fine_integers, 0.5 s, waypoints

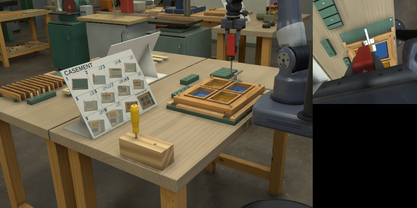R 418 -180 257, 0 0 -100, -100 0 0, 42. Base. Camera -336 1410 642, 57 -73 -38, -80 -60 -4
41850,-17968,25708,-22167,22236,56,4188,0,0,0

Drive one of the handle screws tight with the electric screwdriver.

41585,-18012,24549,-22166,22236,63,3204,-1,-12,0
